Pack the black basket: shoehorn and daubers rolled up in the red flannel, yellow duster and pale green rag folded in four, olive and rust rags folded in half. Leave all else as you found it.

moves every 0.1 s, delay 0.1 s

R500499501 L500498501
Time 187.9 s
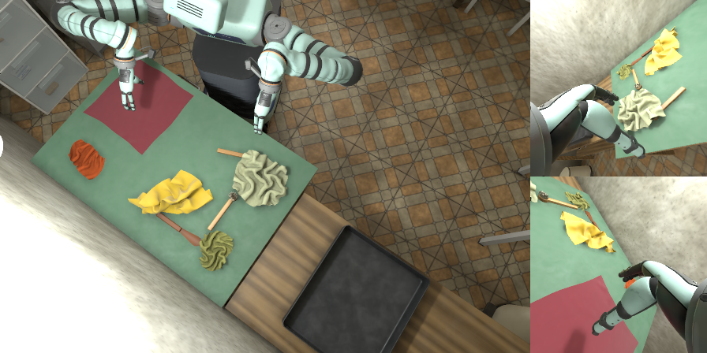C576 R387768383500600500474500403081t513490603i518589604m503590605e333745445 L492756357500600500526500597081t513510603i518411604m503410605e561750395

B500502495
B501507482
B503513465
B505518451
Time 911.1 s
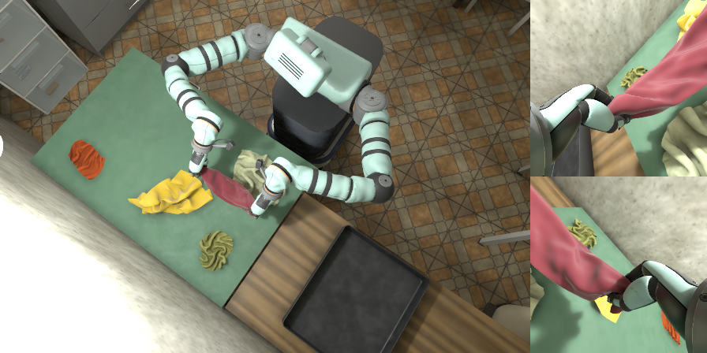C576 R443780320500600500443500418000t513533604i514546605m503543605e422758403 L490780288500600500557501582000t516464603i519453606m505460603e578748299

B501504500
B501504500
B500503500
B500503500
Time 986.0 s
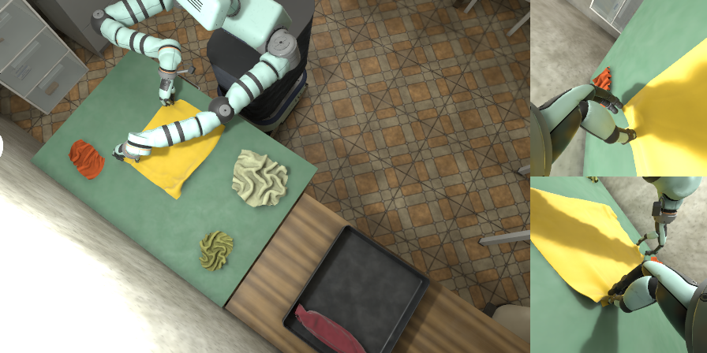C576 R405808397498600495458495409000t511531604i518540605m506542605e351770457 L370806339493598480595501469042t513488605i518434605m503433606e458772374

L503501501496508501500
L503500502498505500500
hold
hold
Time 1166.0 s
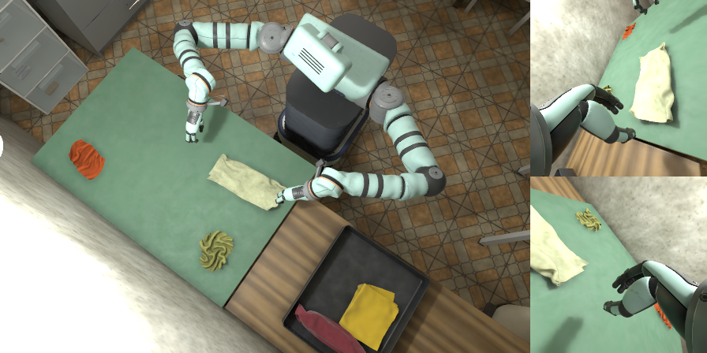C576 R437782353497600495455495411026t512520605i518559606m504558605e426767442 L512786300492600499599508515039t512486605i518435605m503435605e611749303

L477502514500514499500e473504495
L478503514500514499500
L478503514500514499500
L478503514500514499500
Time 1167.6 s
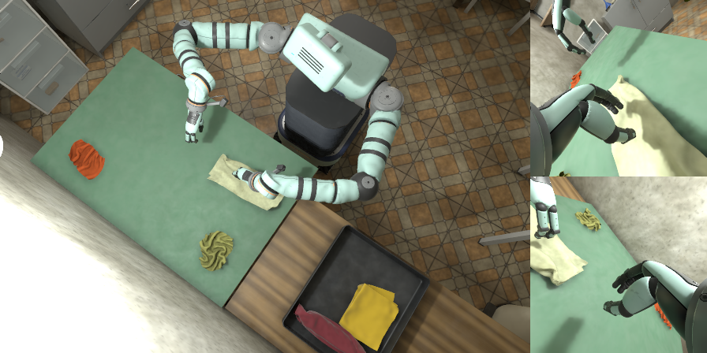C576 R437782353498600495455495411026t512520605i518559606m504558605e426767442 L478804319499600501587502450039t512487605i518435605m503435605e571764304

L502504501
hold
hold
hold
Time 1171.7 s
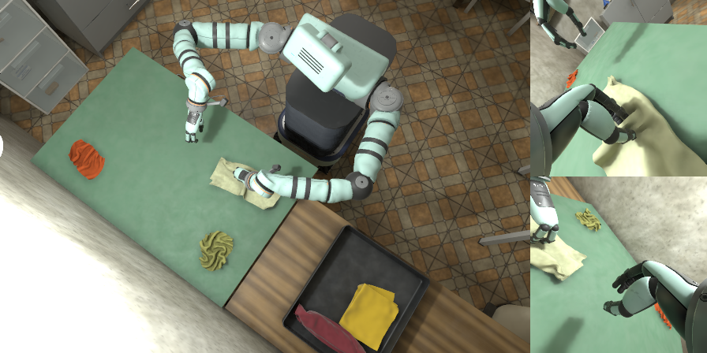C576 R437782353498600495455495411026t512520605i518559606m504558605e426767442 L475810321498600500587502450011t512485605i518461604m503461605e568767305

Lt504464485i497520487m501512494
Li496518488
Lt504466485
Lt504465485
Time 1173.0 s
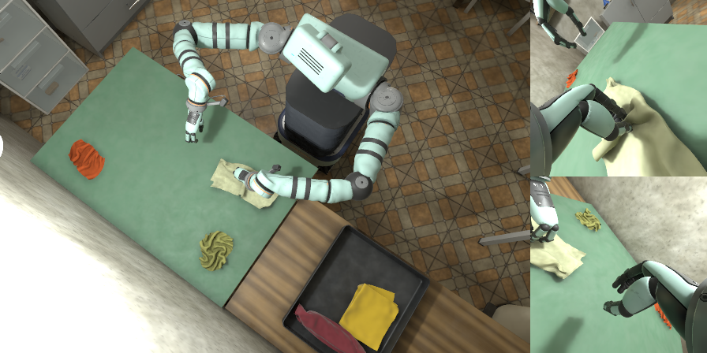C576 R437782353498600495455495411026t512520605i518559606m504558605e426767442 L475810321498600501587502450001t513477604i518463604m504464604e568767305

hold
L501498501
L501497501
L501497500
L502494500
L503489500
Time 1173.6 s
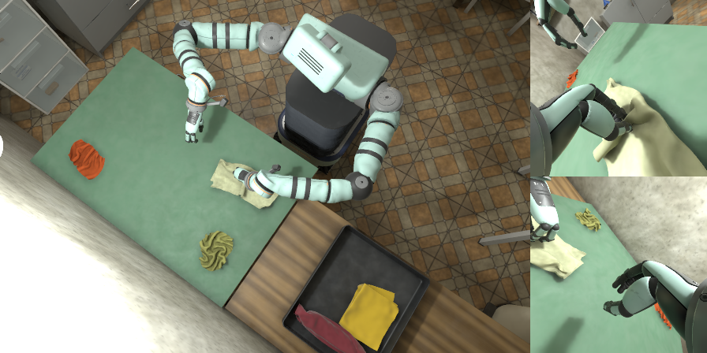C576 R437782353498600495455495411026t512520605i518559606m504558605e426767442 L475808321498600501587502450001t513477604i518463604m504464604e568766305

L503487500t504465484
L503487500
L503487499
L503487499
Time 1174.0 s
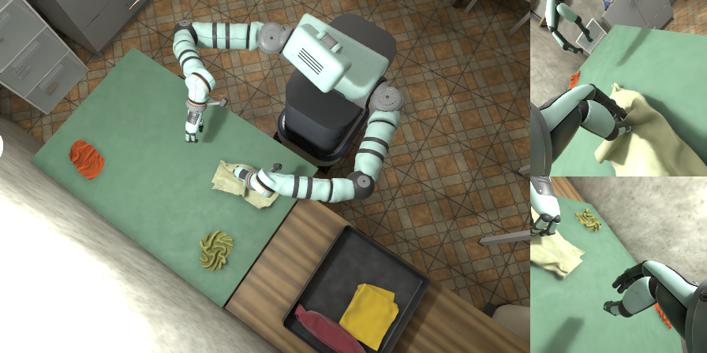C576 R437782353498600495455495411026t512520605i518559606m504558605e426767442 L476803320498600500587502450001t513477604i518463604m504464605e569764305

L503487499
L503487500
L503487500
L503487499
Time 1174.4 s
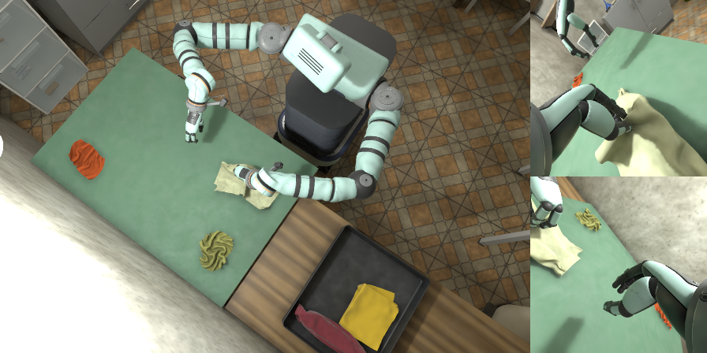C576 R437782353498600495455495411026t512520605i518559606m504558605e426767442 L476798320498600501587502450001t513477604i518463604m504464605e569761305

L503491499
hold
hold
L501498501
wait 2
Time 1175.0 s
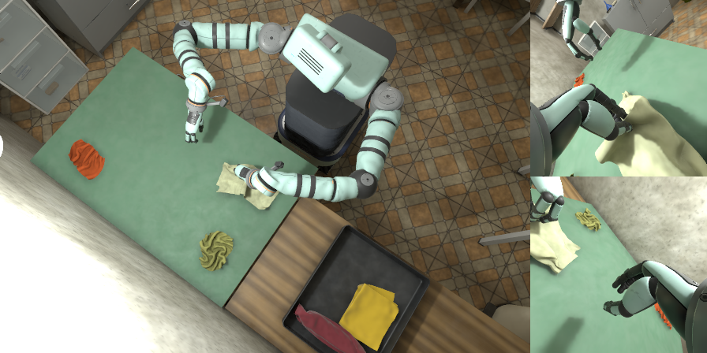C576 R437782353498600495455495411026t512520605i518559606m504558605e426767442 L477796320498600501587502450001t513477604i518463604m504464605e569760305

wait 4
L502489500
L502479500
L502475500e497487504
L503474500500499500500
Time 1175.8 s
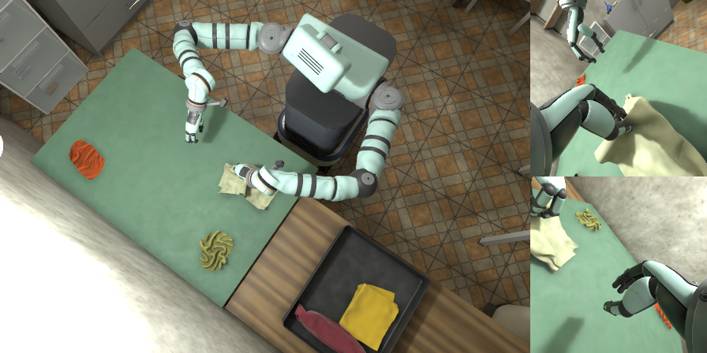C576 R437782353498600495455495411026t512520605i518559606m504558605e426767442 L477791319498600501587502450001t513477604i518463604m504464605e569756306

L504475500
L504476499
L506476497
L509477496500499500500
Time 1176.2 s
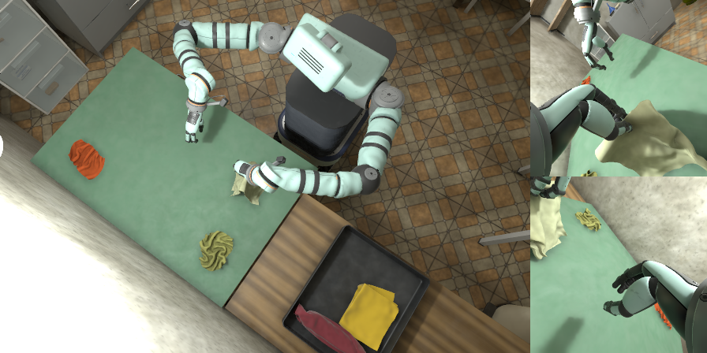C576 R437782353498600495455495411026t512520605i518559606m504558605e426767442 L478780319498600501587502451001t513477604i518463604m504464605e570751307

L512480494500495501500
L513483493500491501500
L515485493501488501500
L516486492501487501500
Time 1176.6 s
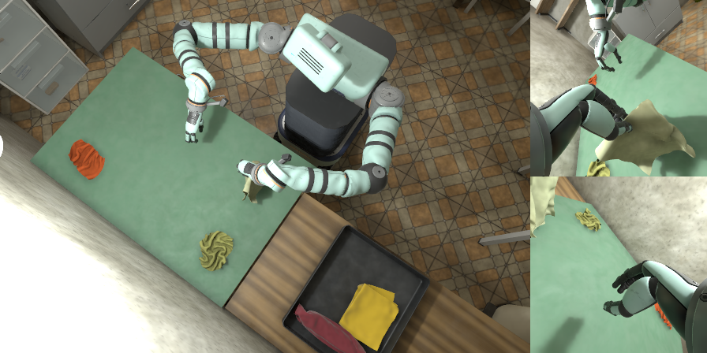C576 R437782353498600495455495411026t512520605i518559606m504558605e426767442 L483773316497600501592503460001t513477604i518463604m504464605e576747306

L518488491500487501500
L520489490500488501500m501510493
L520490490501488501500e523493498
L520491489501487501500e523493500
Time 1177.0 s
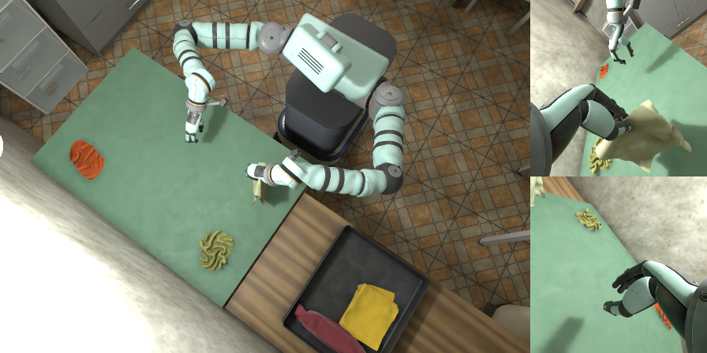C576 R437782353498600495455495411026t512520605i518559606m504558605e426767442 L490768312495600501598505479001t512476604i518463604m504463605e587743305

L521491489500487501500e523495500
L521492489500487501500e521497500
L518493490500487501500e519494502
L516494492500488501500
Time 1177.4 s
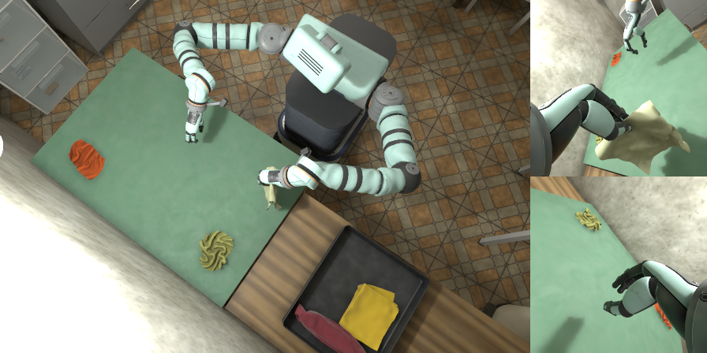C576 R437782353498600495455495411026t512520605i518559606m504558605e426767442 L499765306493600500600507499001t512476604i518463604m504463605e597740306

L515495493500488501500
L515497493500487501500
L514497493499487500500
L514496494499487500500
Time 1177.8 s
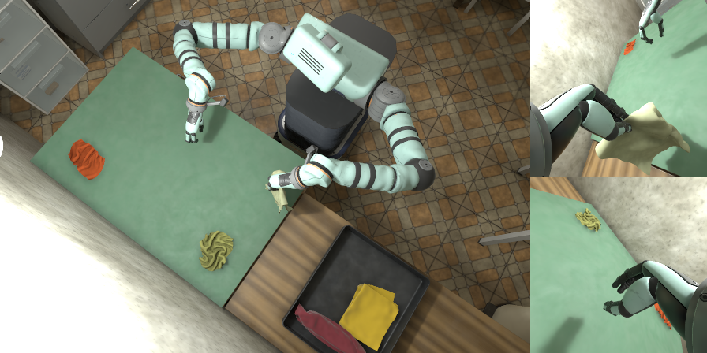C576 R437782353498600495455495411026t512520605i518559606m504558605e426767442 L505764303491600498598509518001t512476604i518463604m504463605e604738307

L514497494499487501500
L514497493499487501500
L514497493500487501500
L514498493500487501500
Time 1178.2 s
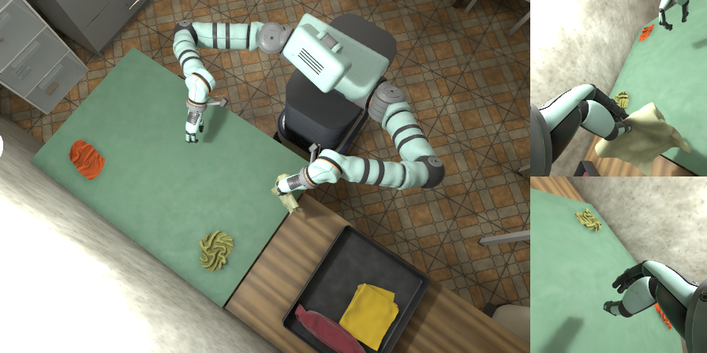C576 R437782353498600495455495411026t512520605i518559606m504558605e426767442 L511763300491599495592510537001t511476604i518463604m504463605e610736309

L514498493499488500500
L514498494499488500500
L514498494500487501500
L514497493500487501500
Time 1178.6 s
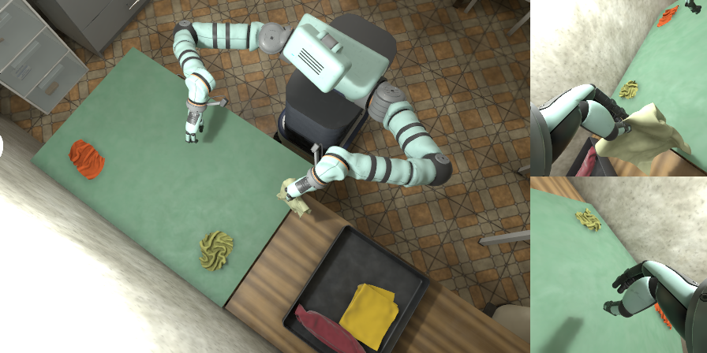C576 R437782353498600495455495411026t512520605i518559606m504558605e426767442 L517763296491599493583512554001t511476604i518463604m504463605e615735310

L515497493499487501500
L514498493499487501500
L514498493499487500500
L513498494500488500500
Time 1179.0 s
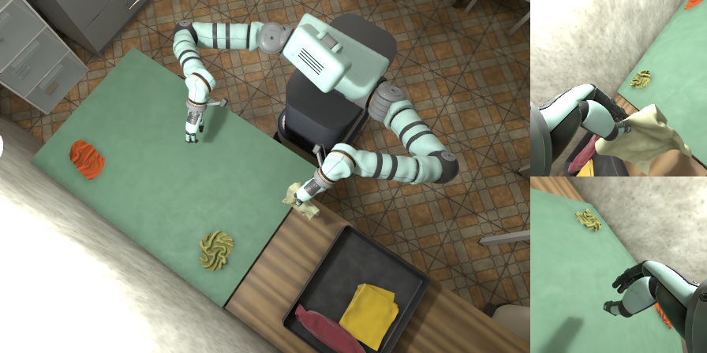C576 R437782353498600495455495411026t512520605i518559606m504558605e426767442 L523763293490599491571514570001t510476604i518463604m504462605e618735311

L508498497500492500500
hold
hold
hold
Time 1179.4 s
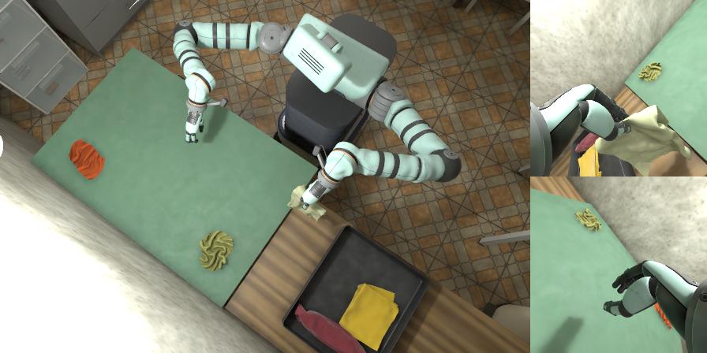C576 R437782353498600495455495411026t512520605i518559606m504558605e426767442 L525763291491599490564514576001t510476604i518463604m504462605e619734312

hold
hold
hold
hold
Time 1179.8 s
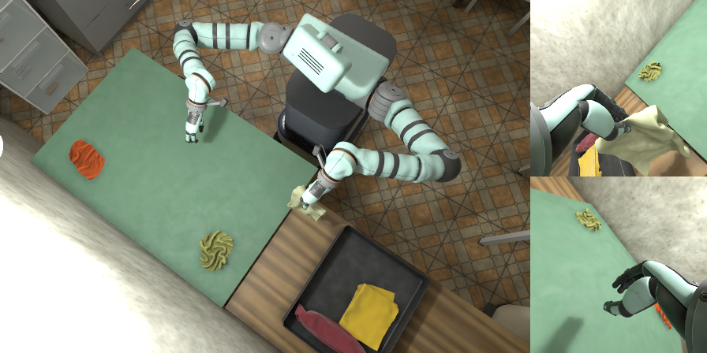C576 R437782353497600495455495411026t512520605i518559606m504558605e426767442 L525762291491599490564514576001t510476604i518463604m504462605e619734312

hold
hold
hold
hold
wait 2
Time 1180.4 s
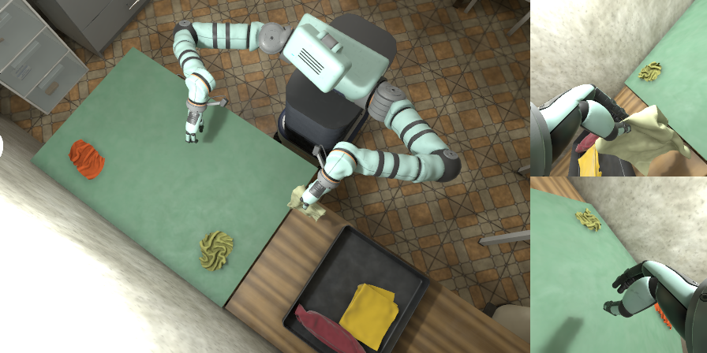C576 R437782353497600495455495411026t512520605i518559606m504558605e426767442 L525763291491599490564513576001t510476604i518463604m504462605e618734312

hold
B501507500
B502519500
L504499498500500501500 B503531500
L506500497 B505542500
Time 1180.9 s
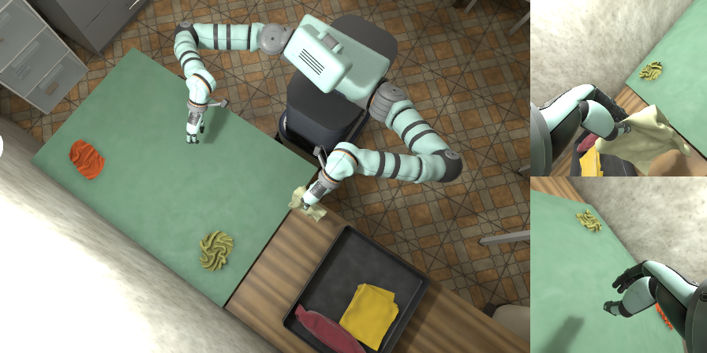C576 R441783350498600495455495411026t512520605i518559606m504558605e432767436 L528762288492599489564514576001t510476604i518463604m504462605e625735307

B506551500
B506558500
B506561500
B507560500
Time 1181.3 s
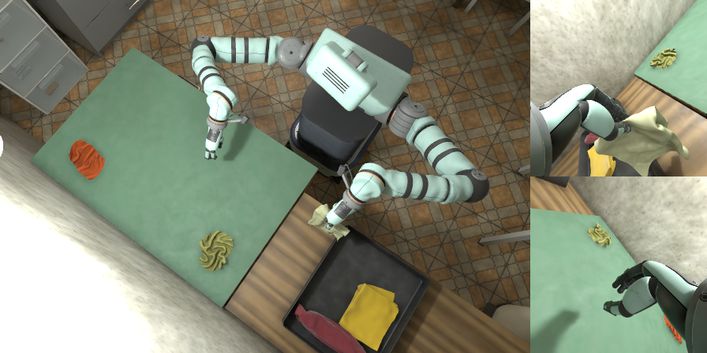C576 R459782334498600495455495411026t512520605i518559606m504558605e451767421 L547763272491599489564514576001t510476604i518463604m504462605e643734290

B507557500
B506552500
B504543500
B503532500
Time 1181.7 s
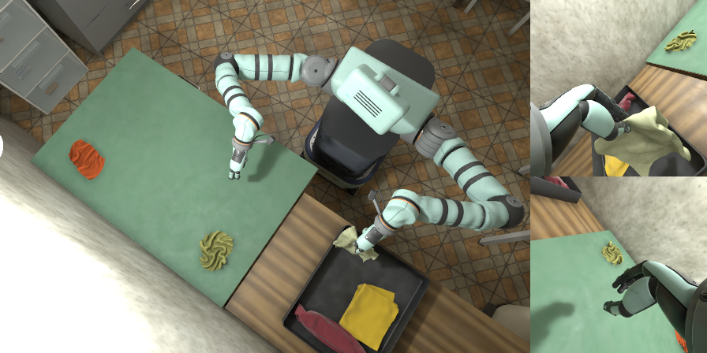C576 R478782317497600496455495411026t512520605i518559606m504558605e468767406 L566763256491599490564514576001t510476604i518463604m504462605e660734275

B502520500
hold
hold
hold
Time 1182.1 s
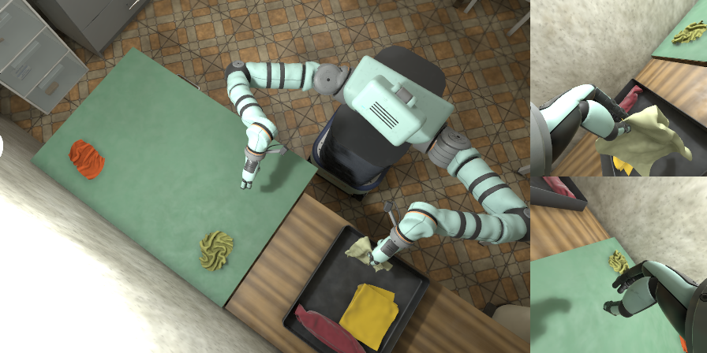C576 R483782313497600495455495411026t512520605i518559606m504558605e472767403 L571763251491599489564514576001t510476604i518463604m504462605e664734272

hold
hold
hold
hold
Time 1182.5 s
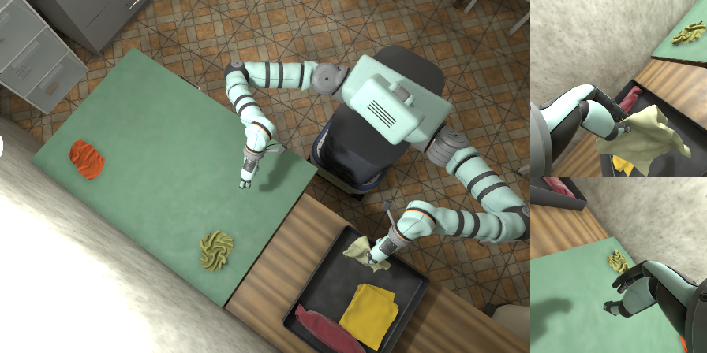C576 R483782313497600495455495411026t512520605i518559606m504558605e472767402 L571763252491599489564514576001t510476604i518463604m504462605e664734272

hold
hold
hold
hold
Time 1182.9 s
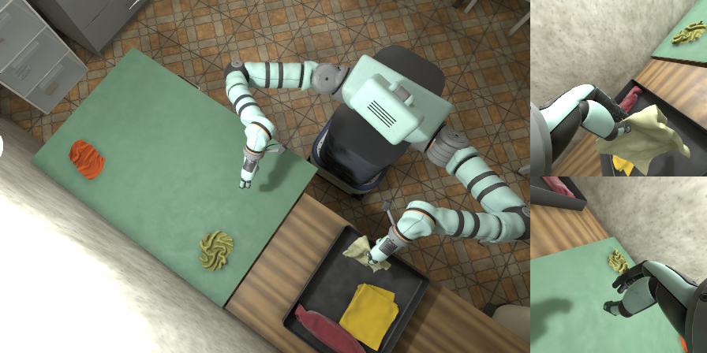C576 R483782313498600495455495411026t512520605i518559606m504558605e472767402 L570762252491599489564514576001t510476604i518463604m504462605e664734272

hold
hold
hold
hold
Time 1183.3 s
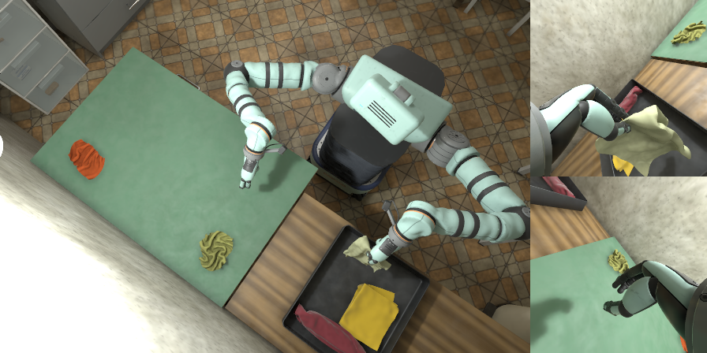C576 R483782313497600495455495411026t512520605i518559606m504558605e472767402 L570762252491599489564514576001t510476604i518463604m504462605e664734272

hold
hold
hold
L505499509501502499500
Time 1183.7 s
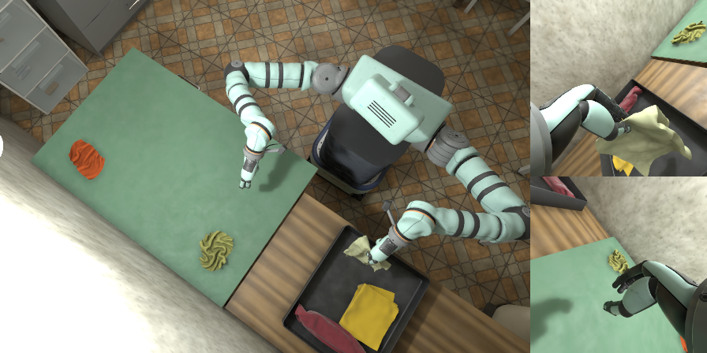C576 R483782313497600495455495411026t512520605i518559606m504558605e472767402 L570763252491599489564514576001t510476604i518463604m504462605e664734272

L510499517501504499500
L512499519501504499500
L513499519502504498500
L512500519502505498500
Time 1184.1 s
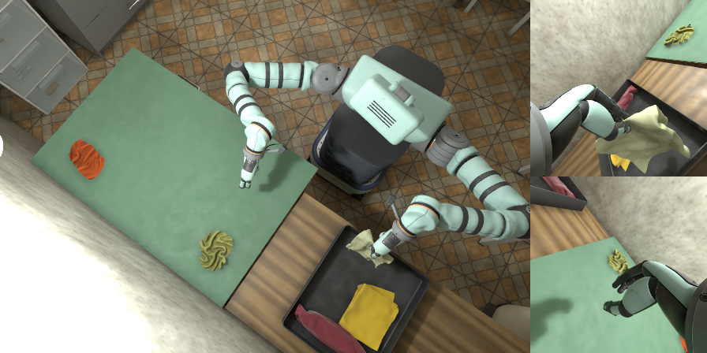C576 R483782314497600495455495411026t512520605i518559606m504558605e472767403 L574763258492599491568512573001t510476604i518463604m504462605e668735274

L511500519502505498500
L512500519502504498500
L512500519502504498500
L511503518502505498500
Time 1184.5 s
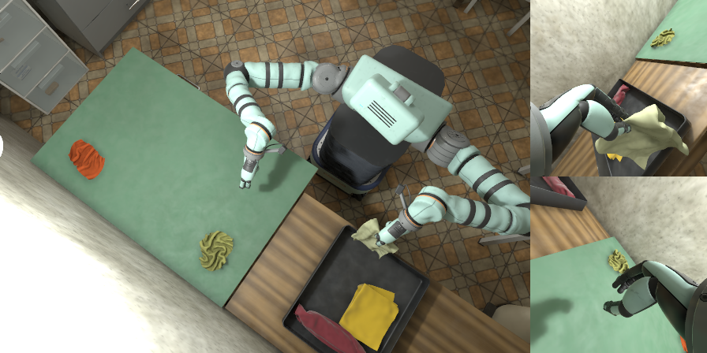C576 R483782313498600495455495411026t512520605i518559606m504558605e472767402 L579764267494600494573508568001t510476604i518463604m504462605e673736275

L510508516502504498500
L507513512502502499500
L505516508502501499500
L503519505
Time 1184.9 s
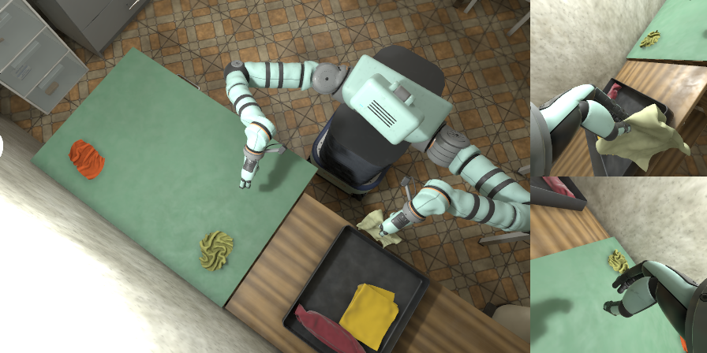C576 R483782314498600495455495411026t512520605i518559606m504558605e472767402 L583769273496600497576505564001t511476604i518463604m504462605e676738276

L502520503501500499500
L502520503501500499500
L501520502
L500519500501500499500
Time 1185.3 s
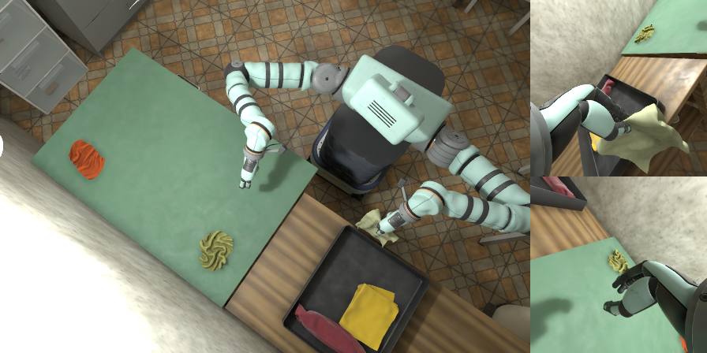C576 R483782313498600495455495411026t512520605i518559606m504558605e472767402 L584778274497600498577503564001t511476604i518463604m504462605e676740275

L498519498501499499500
L496518494500498500500
L494516491500496500500e490501494
L492513489500495500500e487499494
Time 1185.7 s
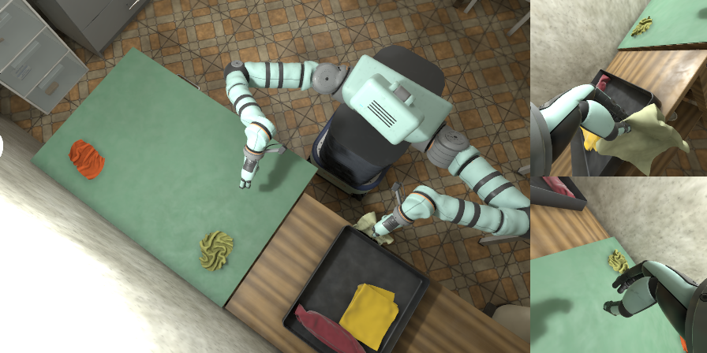C576 R483782313497600495455495411026t512520605i518559606m504558605e472767402 L582787272498600499575502566001t510476604i518463604m504462605e674742273

L491511487500496500500
L490511486500496500500
L490511486499496500500
L491510486499496500500
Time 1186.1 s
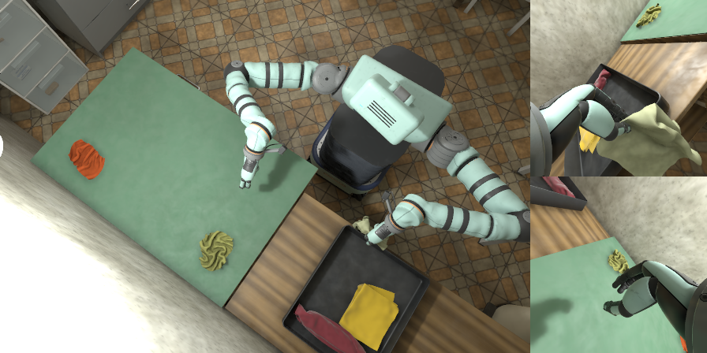C576 R483782313497600495455495411026t512520605i518559606m504558605e472767402 L578793266499600499571501571001t510476604i518463604m504462605e668742270

L490509486500496501500
L490508485500497501500
L490507485499497500500
L489508485499496500500
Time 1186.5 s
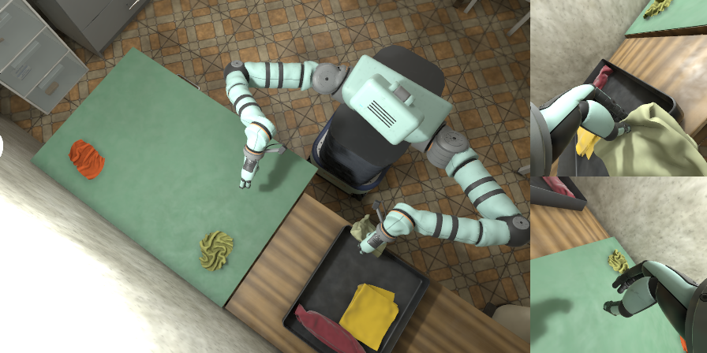C576 R483782314497600495455495411026t512520605i518559606m504558605e472767402 L573798259499600499567501574001t510476604i518463604m504462605e663744267

L489508485499496501500
L489507485500497500500
L489506484501497500500
L489505484
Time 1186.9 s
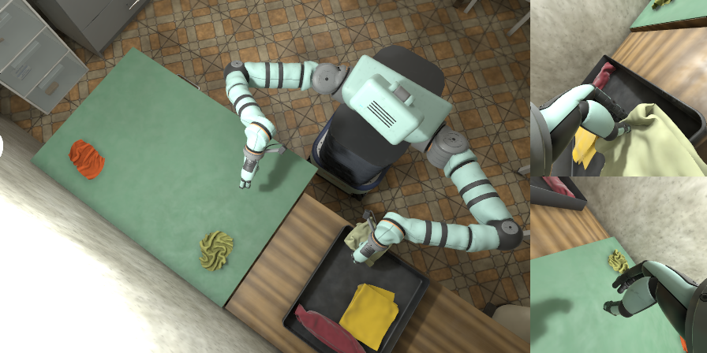C576 R483782313497600495455495411026t512520605i518559606m504558605e472767402 L568802251499600500563501578001t510476604i518463604m504462605e657746265

L489505484500498499500
L489505484501498499500
L489505484501498500500
L489504484500498500500e482503497
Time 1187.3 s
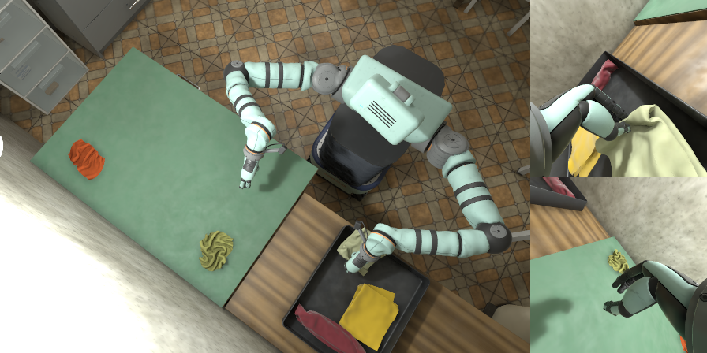C576 R482782314497600495455495411026t512520605i518559606m504558605e472767402 L562805244501600502560498580001t510476604i518463604m504462605e650748263

L489504484500498499500
L489503483501498499500
L489503483501498499500
L489502484501499500500
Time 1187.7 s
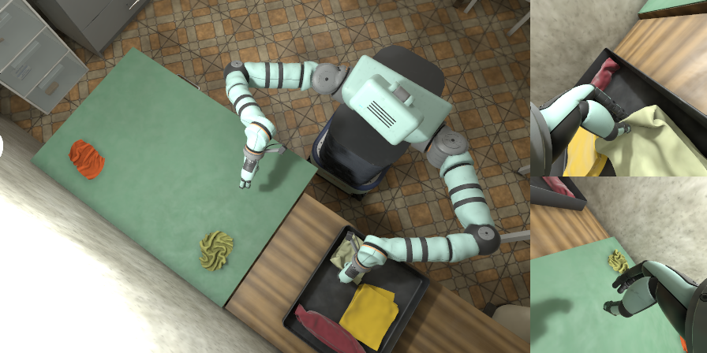C576 R482782314497600495455495411026t512520605i518559606m504558605e472767402 L557807236502600503558496581001t510476604i518463604m504462605e643749262

L489501484501500500500
L490500485501500499500
L492499488
L496499494500500500500
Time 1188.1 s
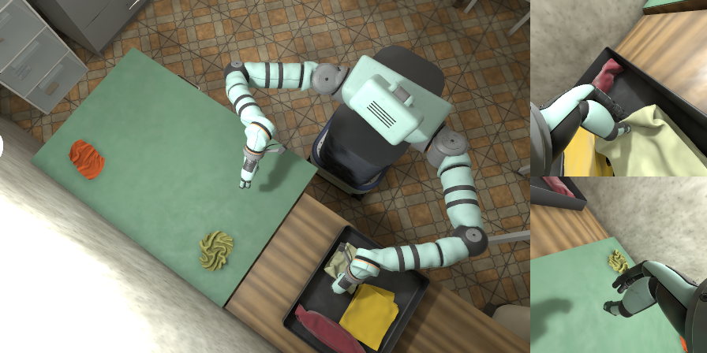C576 R482782313497600495455495411026t512520605i518559606m504558605e472767402 L552808229504600506557493582001t510476604i518463604m504462605e637752262

hold
hold
hold
hold
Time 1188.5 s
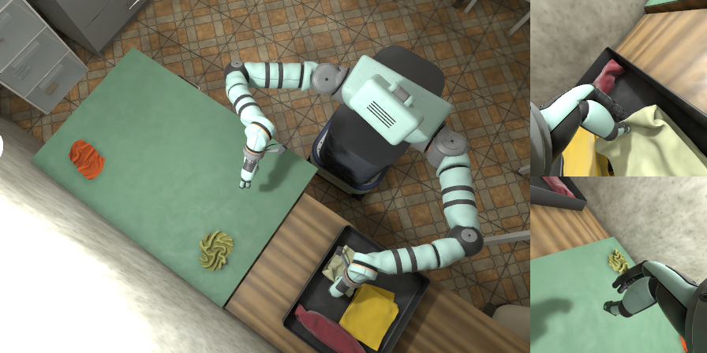C576 R483782314497600495455495411026t512520605i518559606m504558605e472767403 L552808228504600506557493582001t510476604i518463604m504462605e636752262

hold
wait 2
L502498500
hold
hold
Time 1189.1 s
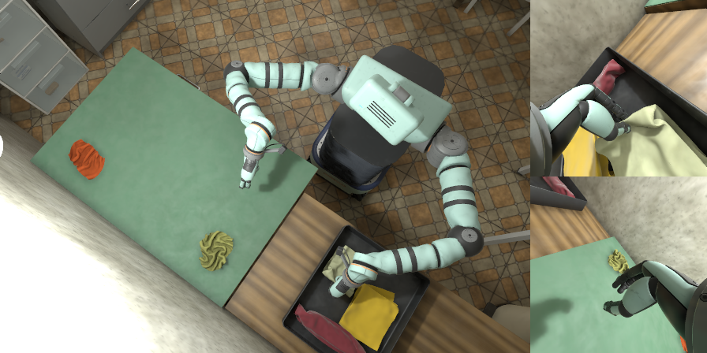C576 R482782314498600495455495411026t512520605i518559606m504558605e472767402 L552808228504600506557493582001t510476604i518463604m504462605e637752262

hold
L497499497
L494499493501499500500
L494500492
L494500492
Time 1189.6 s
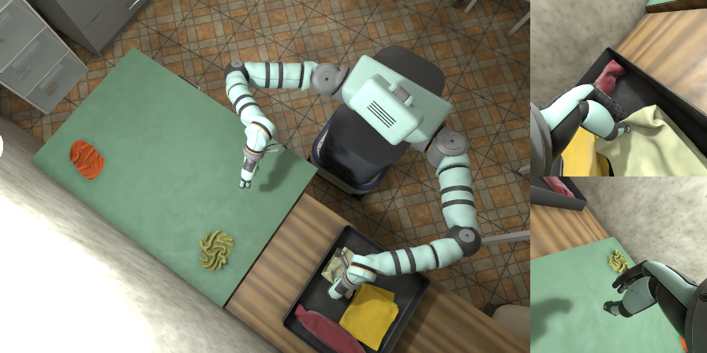C576 R482782314497600495455495411026t512520605i518559606m504558605e472767402 L550809226504600507557492582001t510476604i518463604m504462605e633753262

L494499491500500499500
L493499492
L493499492501499500500
L494499491501499500500
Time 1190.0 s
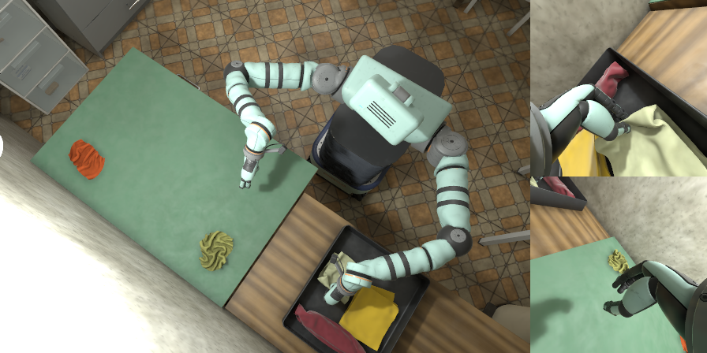C576 R482782314497600495455495411026t512520605i518559606m504558605e472767402 L547809222505600508557491582001t510476604i518463604m504462605e628755262

L494500491
L494500492500499499500
L493500492501499499500
L493501492501499499500
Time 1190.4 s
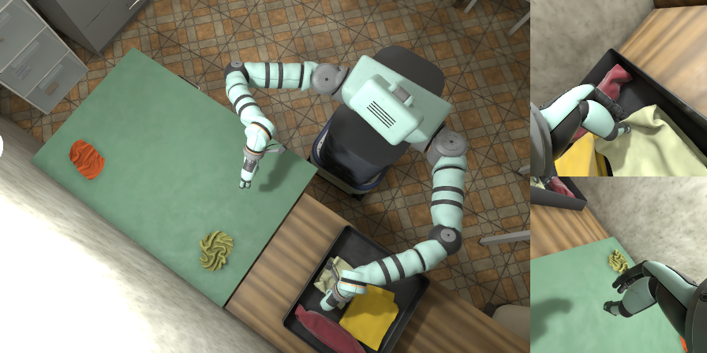C576 R482782314497600495455495411026t512520605i518559606m504558605e472767403 L543810218506599509555489583001t510476604i518463604m504462605e621758263

L494502492501499499500
L495502493501499500500
L498501497
L500499500
